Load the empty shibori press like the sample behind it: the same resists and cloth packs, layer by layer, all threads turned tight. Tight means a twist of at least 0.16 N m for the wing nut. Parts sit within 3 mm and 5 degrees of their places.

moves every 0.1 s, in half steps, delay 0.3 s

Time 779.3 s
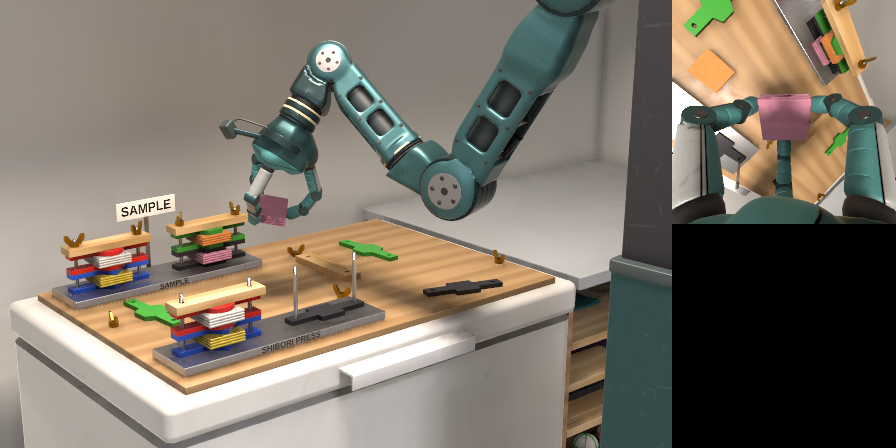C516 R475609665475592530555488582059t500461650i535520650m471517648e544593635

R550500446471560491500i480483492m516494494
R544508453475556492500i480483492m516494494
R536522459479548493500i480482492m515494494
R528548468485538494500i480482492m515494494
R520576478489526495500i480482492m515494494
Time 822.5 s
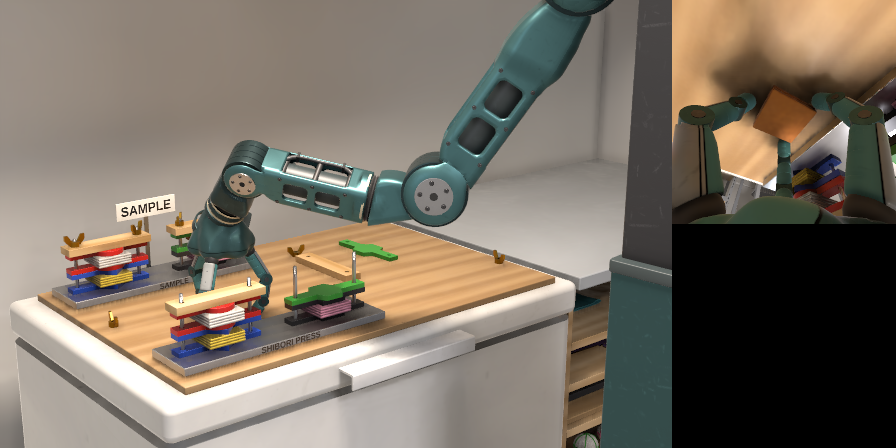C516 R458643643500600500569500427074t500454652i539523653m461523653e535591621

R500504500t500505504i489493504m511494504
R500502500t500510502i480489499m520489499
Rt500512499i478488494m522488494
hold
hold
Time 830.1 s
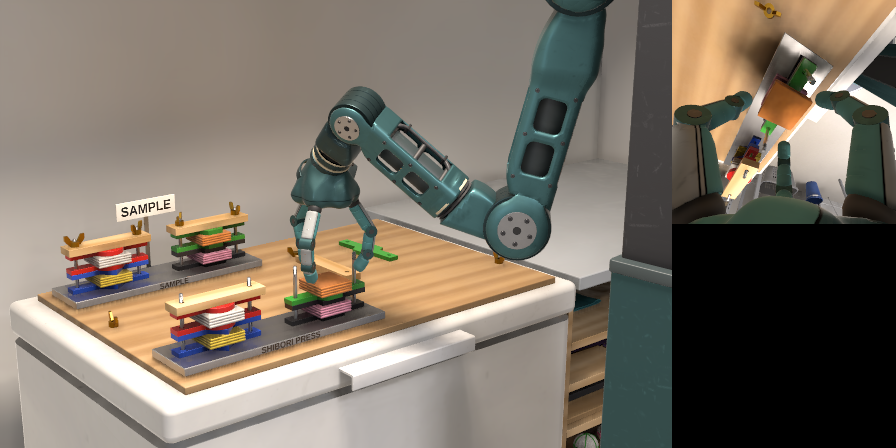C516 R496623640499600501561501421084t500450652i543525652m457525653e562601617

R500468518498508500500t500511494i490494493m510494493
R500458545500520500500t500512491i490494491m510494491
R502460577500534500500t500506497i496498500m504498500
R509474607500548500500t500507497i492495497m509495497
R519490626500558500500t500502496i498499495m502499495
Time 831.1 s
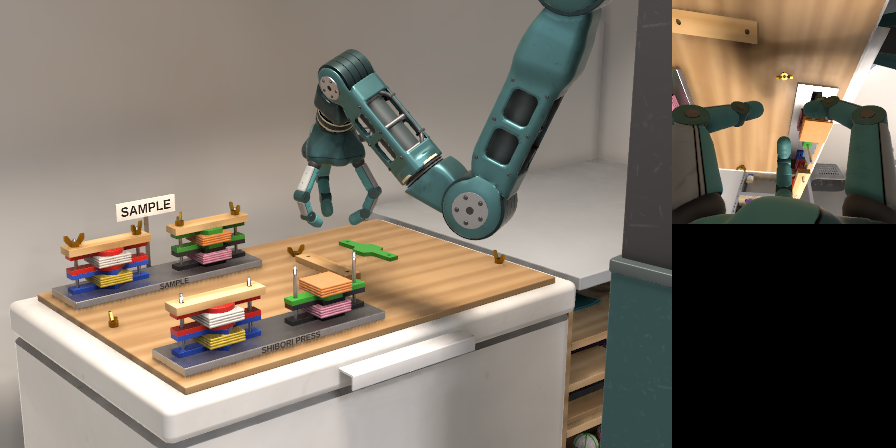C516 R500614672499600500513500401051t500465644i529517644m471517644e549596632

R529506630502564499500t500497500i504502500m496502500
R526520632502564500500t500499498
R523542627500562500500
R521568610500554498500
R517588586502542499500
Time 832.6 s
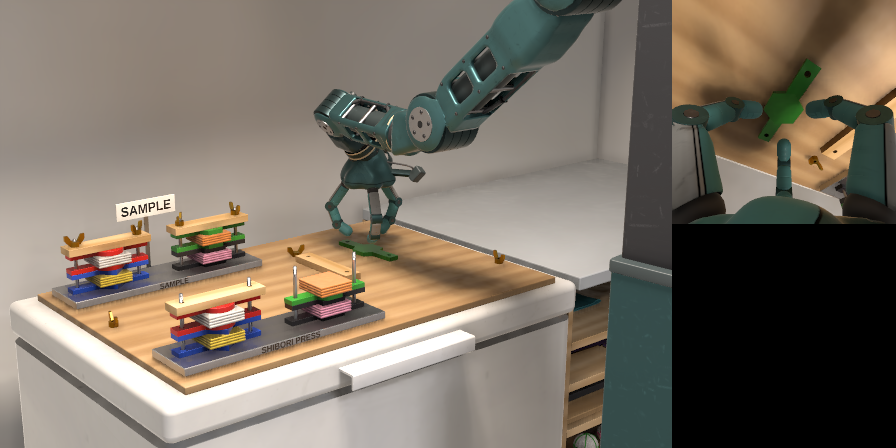C516 R514639729500600500425500434055t500464641i531518642m469518642e540575665

R500502500
R500506500
R500510500
R500510500
R500510500
R500512500
R502512500
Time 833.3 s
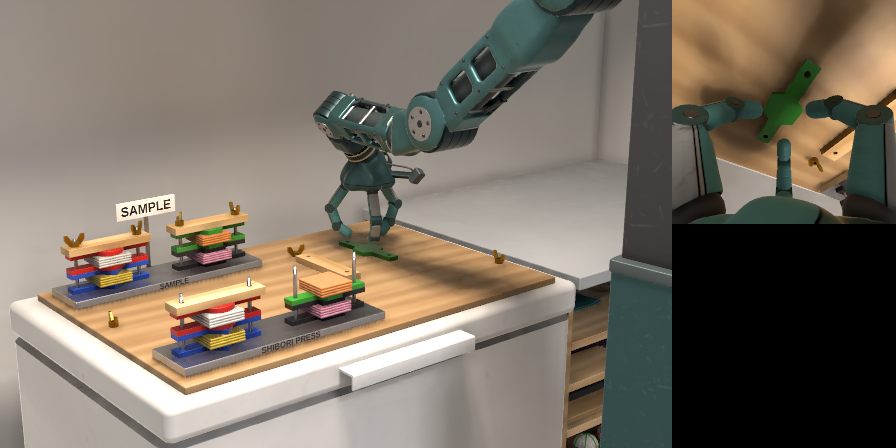C516 R514640729500600500425500434055t500464641i531518642m469518642e540575665

R500512500
R500512500
R500512500
R500510500
R500508500
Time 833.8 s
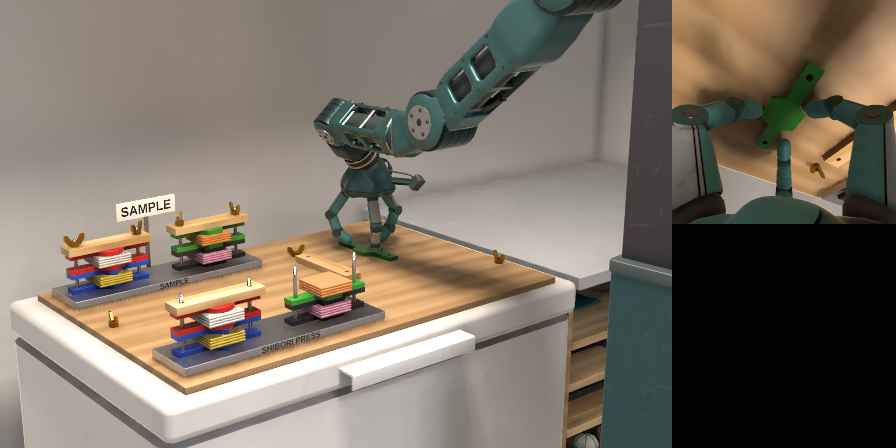C516 R514643729500600500425500434055t500464641i531518642m469518642e540574665

R500504500
hold
hold
R500502500t500506495i495497495m505497495
R500506500i491495495m509495495
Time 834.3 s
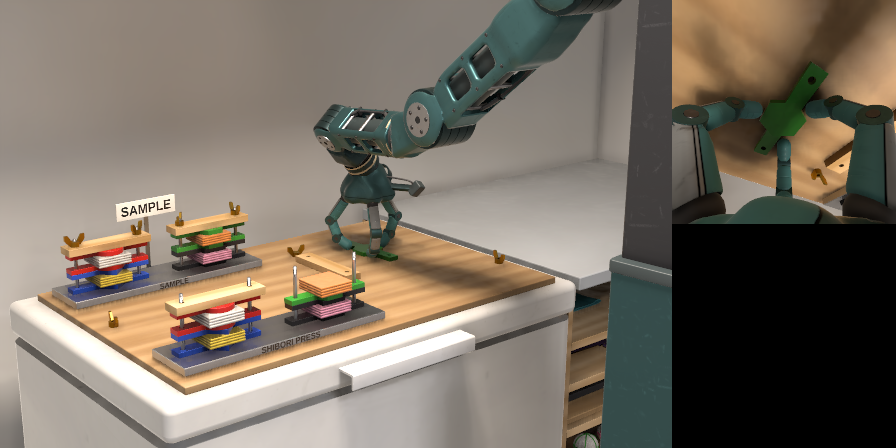C516 R514646729500600500425500434055t500464641i531518642m469518642e540574666

Rt500505496
R500504500t500506499i498499498m502499498
Rt500497504i497498498m503498498
Rt500500502i494497496m506497496
R500504500498500500500
R502504500t500503498i495497498m505497498
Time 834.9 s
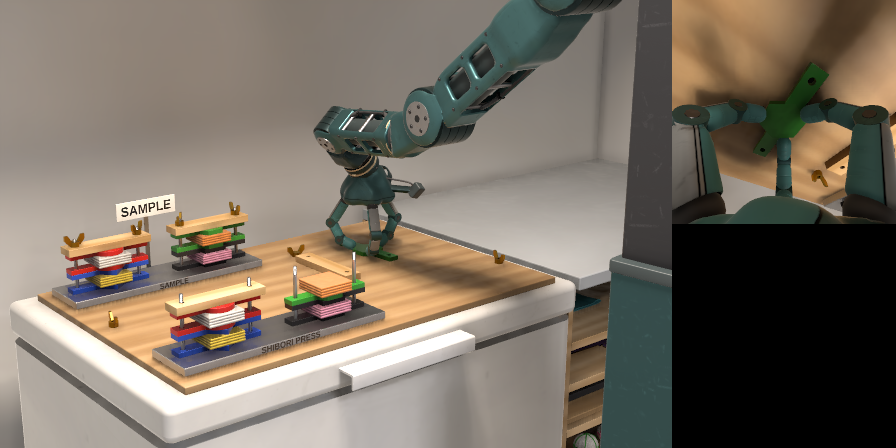C516 R514646729500600501425500434043t500469638i526515637m475515637e539573666

Rt500504497i494496498
Ri494496498m506496498
Rt500505497i493495497m507495497
hold
Rt500506498i492494496m508494496
Ri491494496m509494496
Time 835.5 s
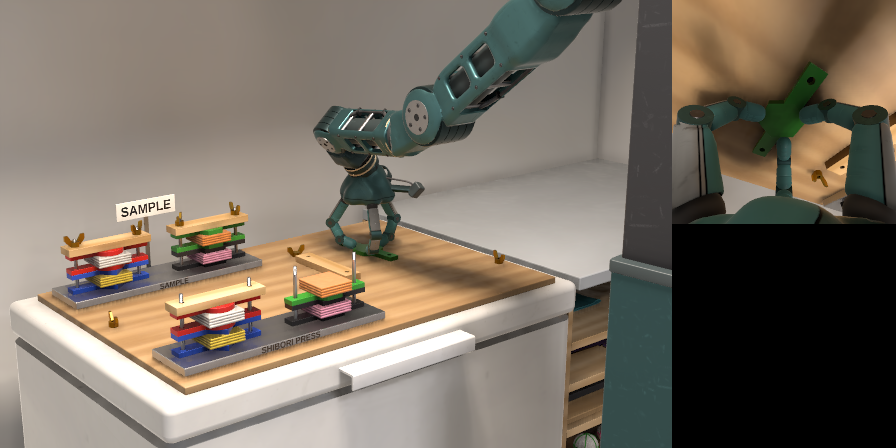C516 R514646729500600500425500434042t500468638i524514637m476514637e539573666

R500500498t500507497i491493495m509493495
R499490494500496500500t500508497i490493495m510493495
R497474485500492500500t500509496i489492494m511492494
R493448468500484500500i489492494m511492494
R489428450500476500500t500510495i488491493m512491493
R487420433500470500500i488491493m512491493
R483414414500460500500i488491493m512491493
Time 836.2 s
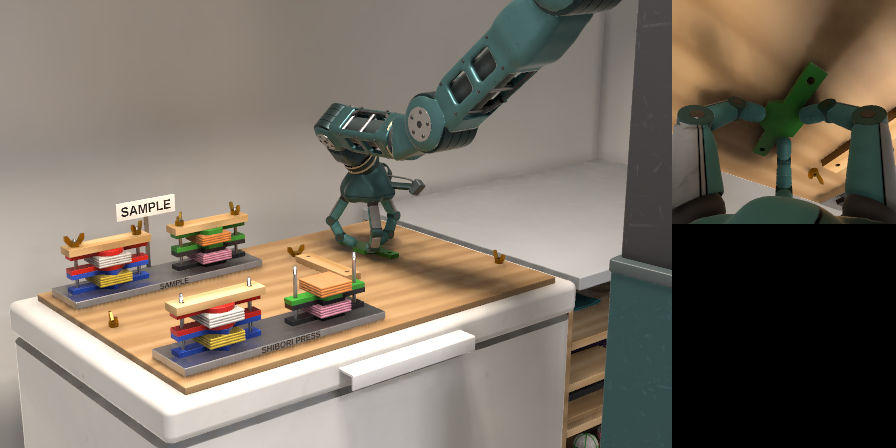C516 R514644728500600500427500432042t500468638i524514637m476514637e541576664

R479410398498450500500i488491493m512491493
R476428383499442498500i488491493m512491493
R475452373499438498500i488491493m512491493
R472478368498436500500i488490493m512490493
R465492372498434500500i488490493m512490493
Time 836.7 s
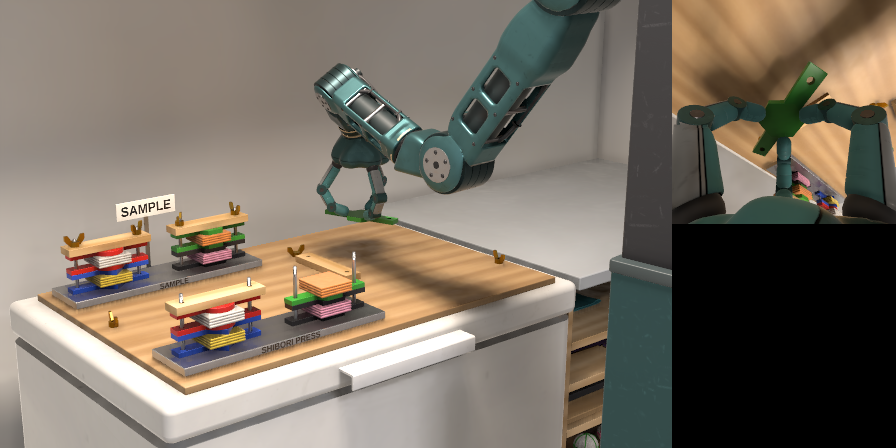C516 R510623709499600500452500412042t500468638i524514637m476514637e545588649

R462500374498434500500i489490493m511490493
R461500371498434500500i489490493m511490493
R468502367498434500500i489490493m511490493
R475502364498436500500i489490493m511490493
R486500379498444501500i489490493m511490493
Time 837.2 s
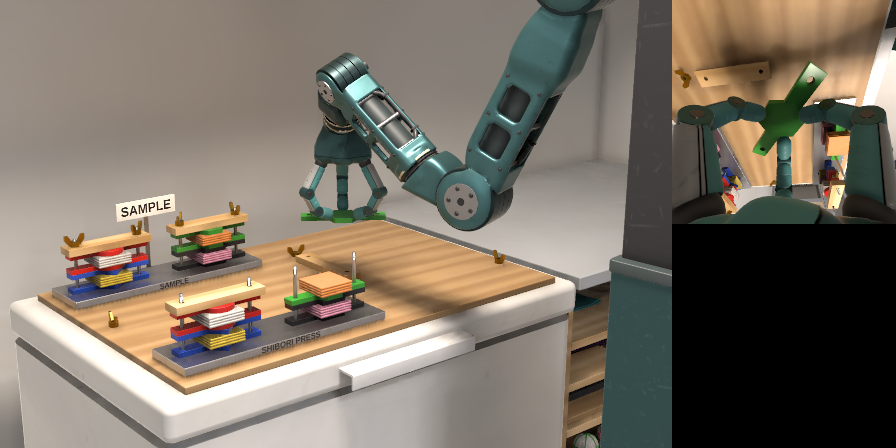C516 R502616676500600501507501400042t500468638i524514637m476514638e550596631

R493500402498456501500i489490493m511490493
R497502436498470500500i489490493m511490493
R498504465498484500500t500511494i489490493m511490493
R499510487i489490493m511490493
R499516496i489490493m511490493
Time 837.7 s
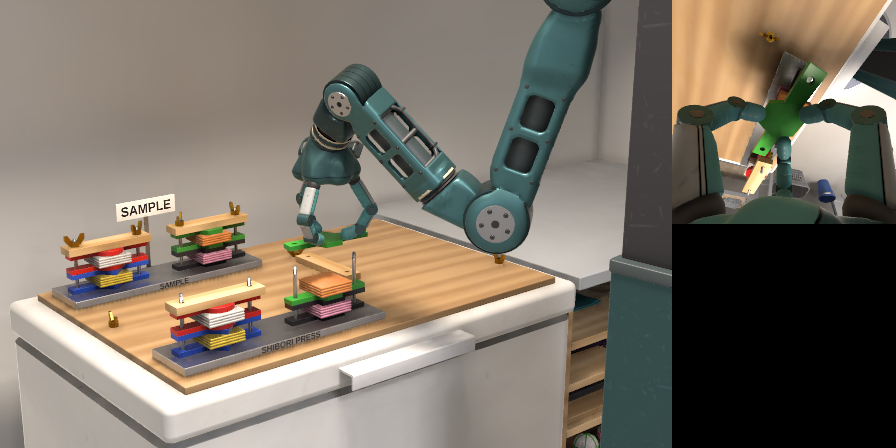C516 R497616644500600501556501417042t500468638i524514637m476514638e557600619

R500514500i489490493m511490493
R500506500i489489493m510490493
Ri490489493m510490493
Ri490489493m510490493
Ri490489493m510490493
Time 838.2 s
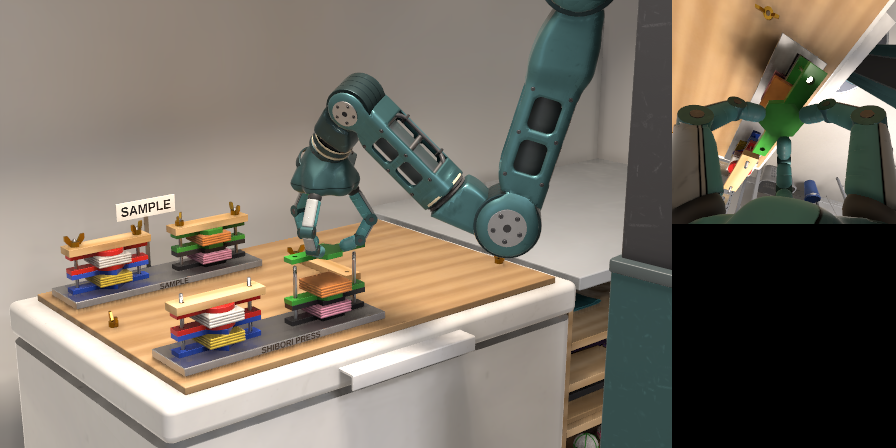C516 R496619639500600500562500421042t500468638i524514637m476514638e560601617

Ri490489493m510489493
R500502500498500500500i490489493m510489493
R500506500i490489493m510489493
R500510502i490489493m510489493
R500512502t500512493i490489493m510489493
R500512500i490489493m510489493
R500512500t500511494i490489494m509489494
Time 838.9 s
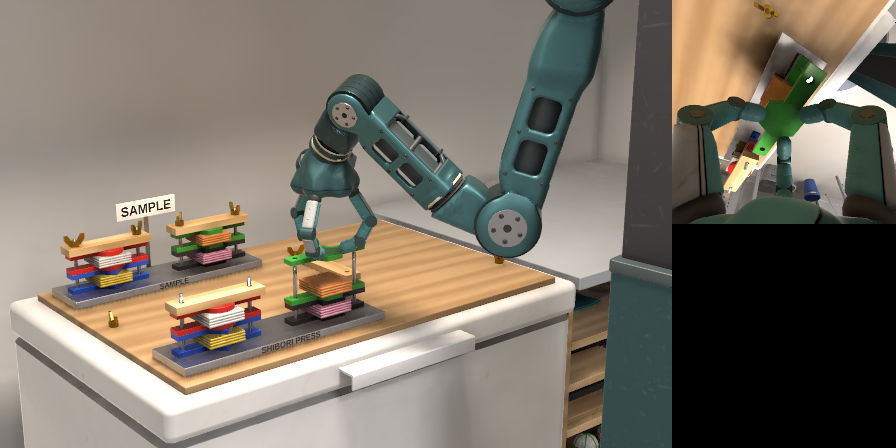C516 R496620639500600499561499421042t500468638i524514637m476514638e559601617

R500512500i490489493m509489494
R500510500i491489494m509489494
R500510500i491489494m509489494
R500508500i491489494m509489494
Ri491489494m509489494
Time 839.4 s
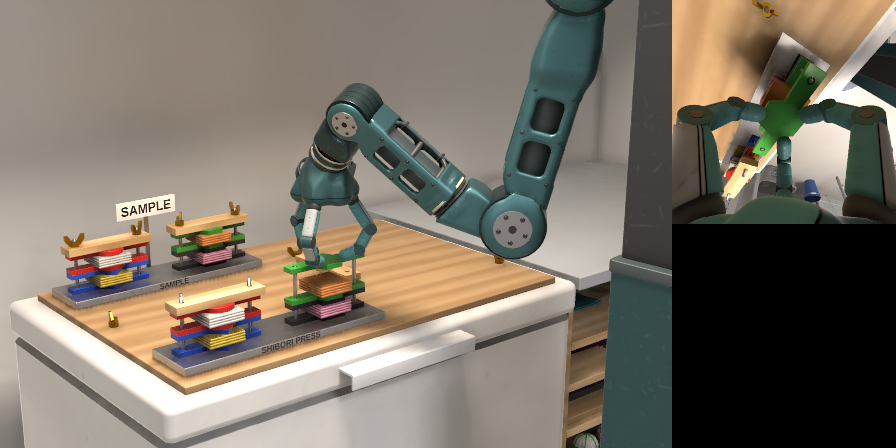C516 R496623639500600499561499421041t500468638i524514638m476514638e562601617

Ri491489494m509489494
Ri491489494m509489494
Ri491489494m509489494
R500508500i491489494m509489494
R500516500i491489494m509489494
R502520500i491489494m508489494
R500518500i491489494m508489494
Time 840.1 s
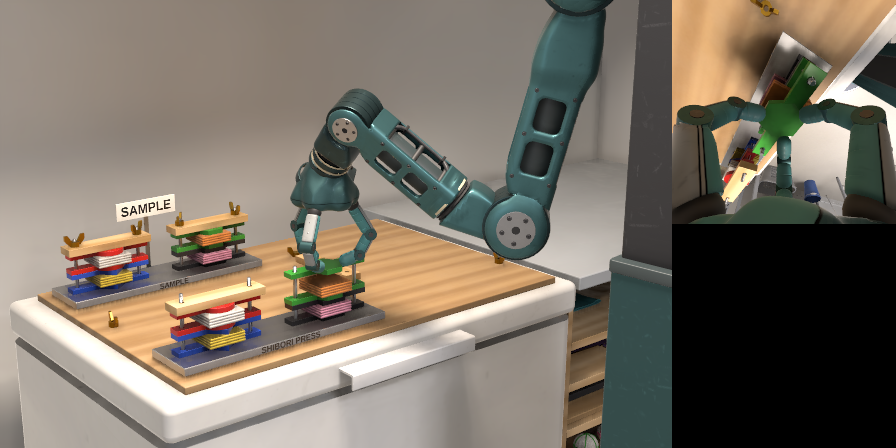C516 R496625639500600499561499421041t500468638i524514638m476514638e562601617

R500510500t500511493i492489493m508489494
Ri492489493m508489494
Ri492489494m508489494
Ri492489494m508489494
R500502500t500509495i492492495m508492495
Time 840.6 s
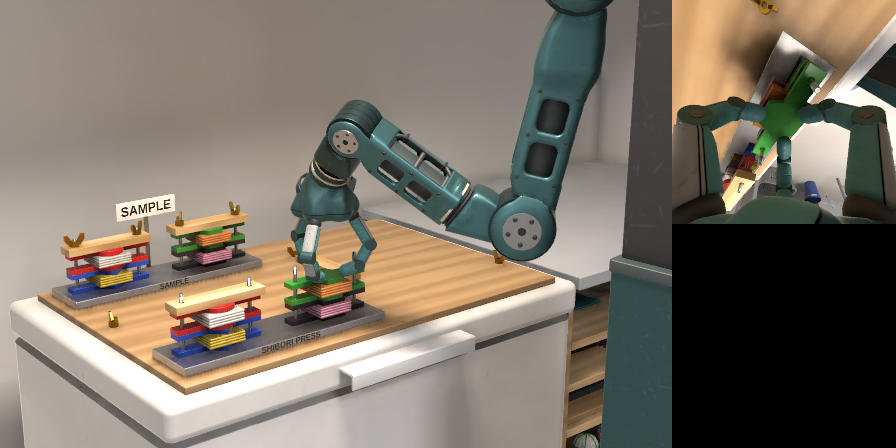C516 R496629639500600499561499421041t500468638i524514638m476514638e564602617

Rt500504498i497496498m503496498
R500500500t500500501i501500500m499500500
Rt500499501
Rt500498503i502501500m498501500
Rt500497503i503502500m497502500
Rt500494507i505503500m495503500
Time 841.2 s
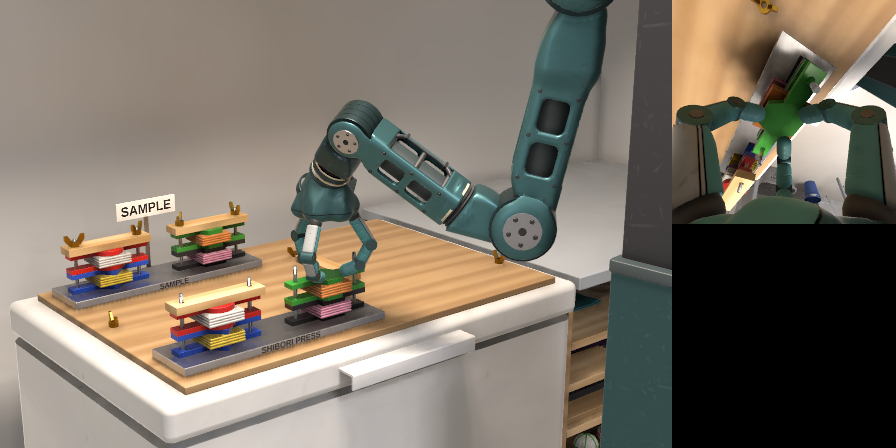C516 R496629639500600499561499421042t500468638i524514638m476514638e564602617

Rt500493507i507504504m493504504
Rt500498502i505503504m495503504
Rt500502498
Rt500503496
hold
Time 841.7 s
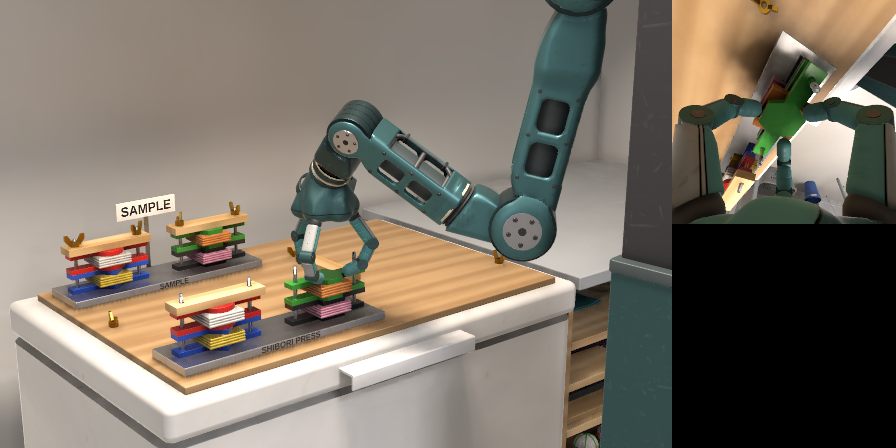C516 R496629639500600499561499421056t500460646i530517640m470517640e564602617

hold
R500498500
R500496500
R500492500
R500490500
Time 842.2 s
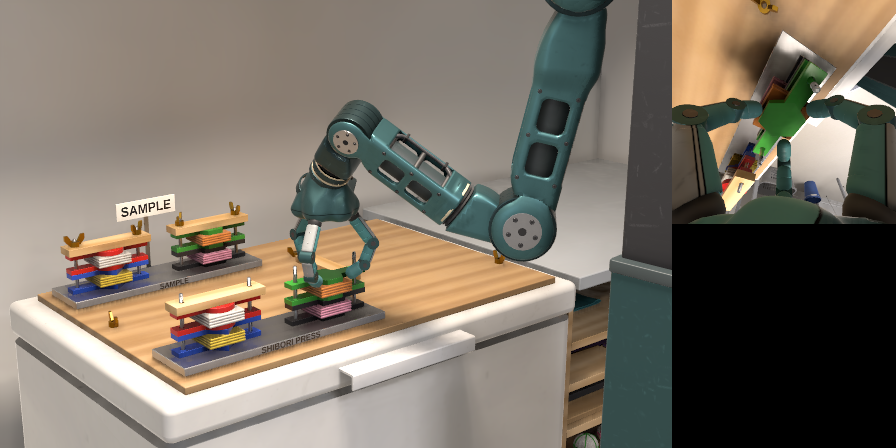C516 R496629639500600499561499421057t500464642i532518642m468518642e564602617

R499482504500502498500
R498470510500506498500
R495456528500518500500
R495448548500532500500
R494460568500548500500
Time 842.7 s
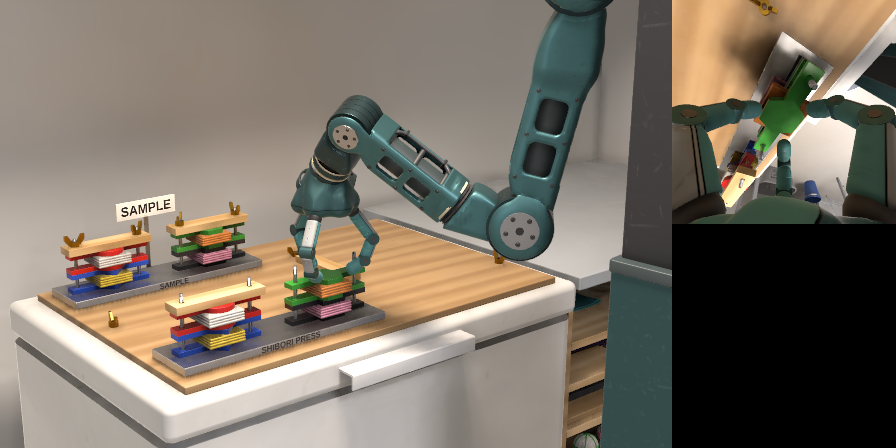C516 R496625640501600499561499420057t500464642i532518642m468518642e561601617

R494482585500558498500
R496496594500566498500
R500498595500568500500
R503500593502568500500
R503500591502568499500
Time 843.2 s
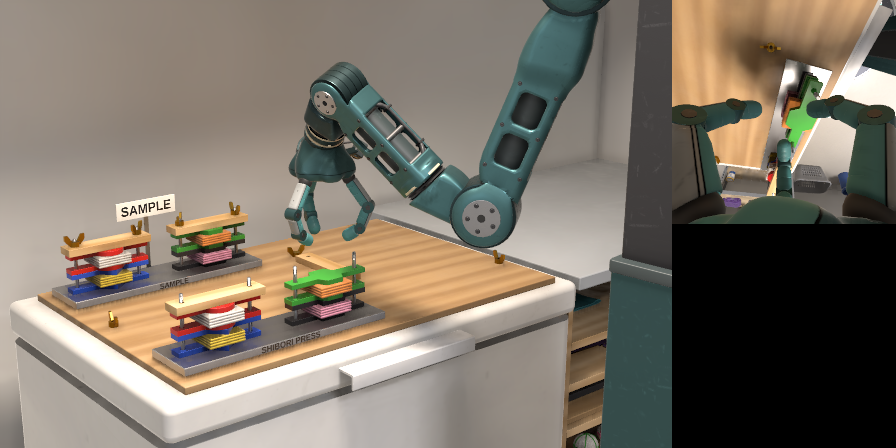C516 R495617656501600499526498404057t500464642i532518642m468518642e549597625

R501500591502568499500
R498500594502568500500
R496512594502566500500
R497526590502564500500
R498550578502556499500
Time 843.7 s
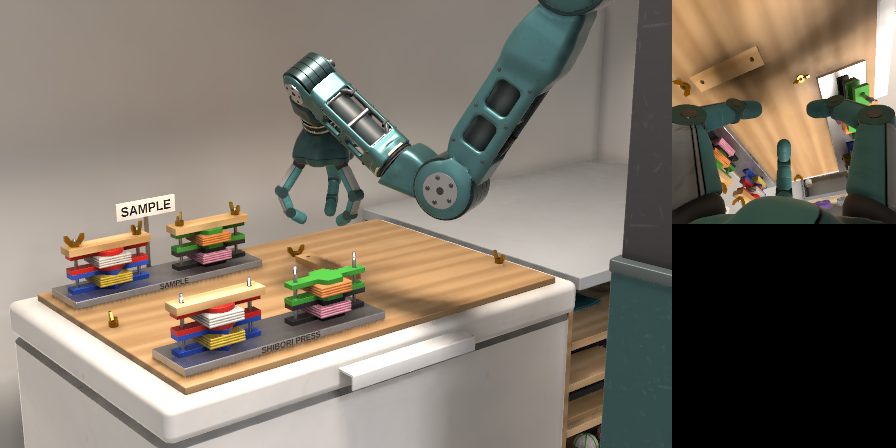C516 R495617680500600499465499407057t500464642i532518642m468518642e538589638

R499574564502546500500
R499584541502530500500
R499578520502516500500
R499556504
R500532500
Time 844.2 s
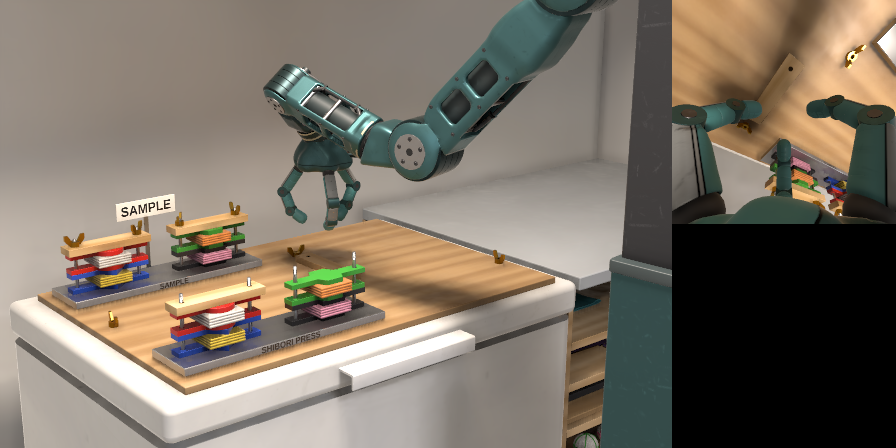C516 R494627700500600499426500433057t500464642i532518642m468518642e533581649

R500514498
hold
hold
hold
R500502500
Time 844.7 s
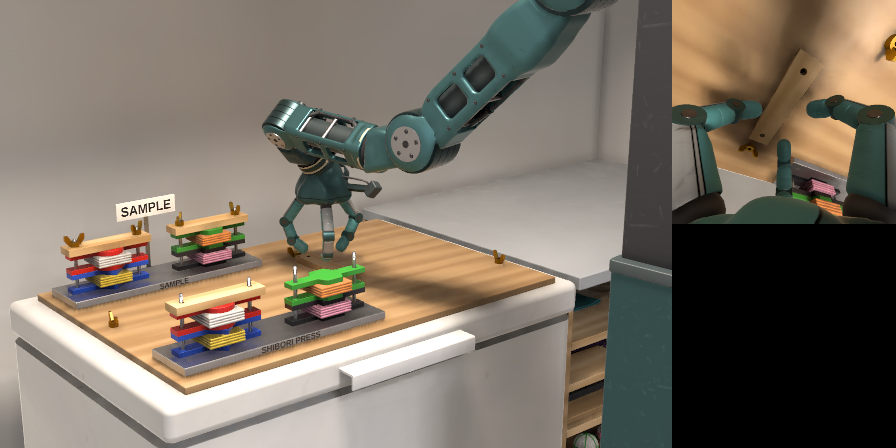C516 R494639702500600500421500439057t500464642i532518642m468518642e532579651

R500506500
R500508500
R500510500
R500510500
R500512500
R500512500500502500500
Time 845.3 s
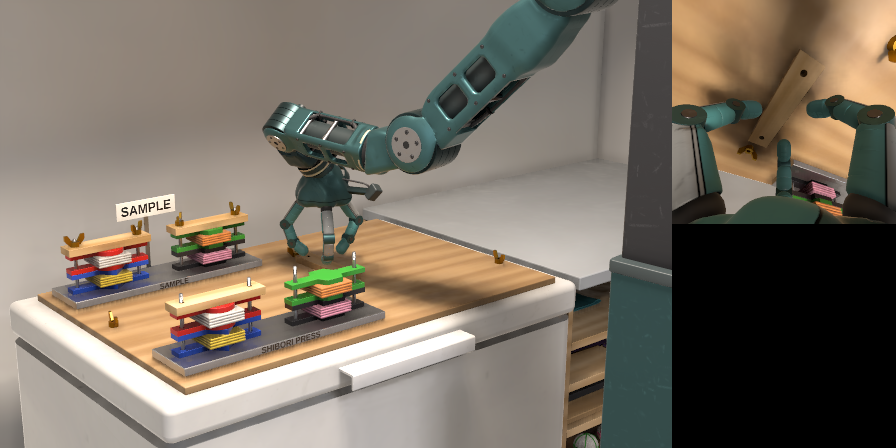C516 R494641702500600500421500438057t500464642i532518642m468518642e532580651

R500512500
R500512500
R500512500
R500512500
R500508500
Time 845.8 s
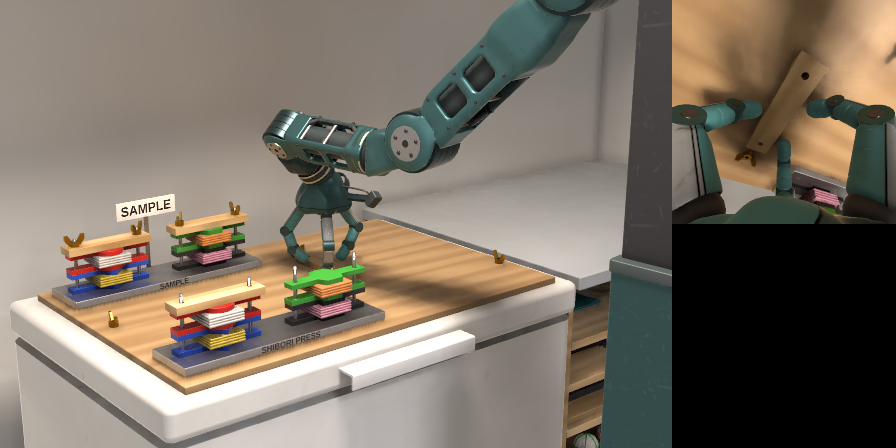C516 R494644702500600500421500439057t500464642i532518642m468518642e532579651

R500504500
hold
hold
R500502500t500501499i498499498m502499498
R502504500t500507495i493496495m507496495
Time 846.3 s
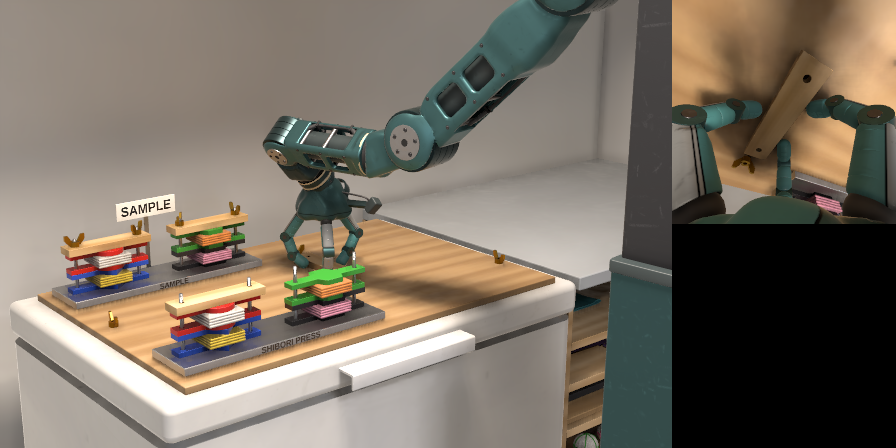C516 R494646702500600500421500439057t500464642i532518642m468518642e532579651

Rt500509496i499499500m501499500
R500504500t500503500i495497499m505497499
Rt500505499i491495496m509495496
Rt500509496i483490491m517490491
Rt500511495
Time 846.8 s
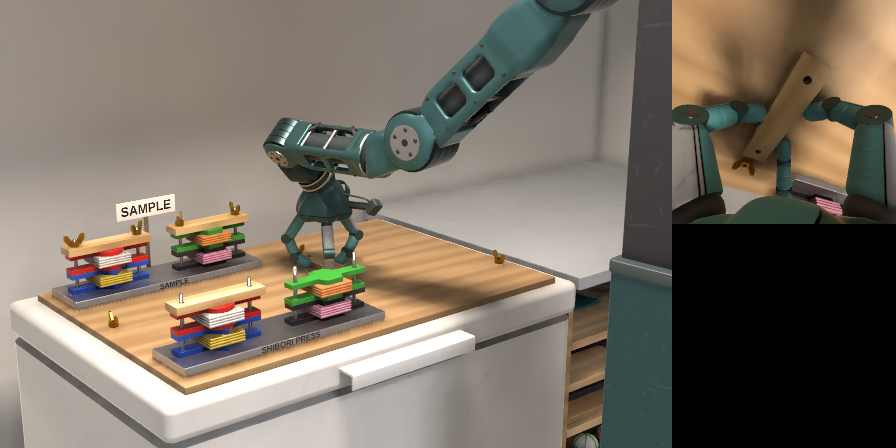C516 R495647702500600500421500439048t500470638i529517639m471517640e532579651

Rt500513492i486492489m514492489
Rt500515490i490494492m510494492
Rt500515490i494496495m506496495
Rt500515491
Rt500515492i496498497m504498497
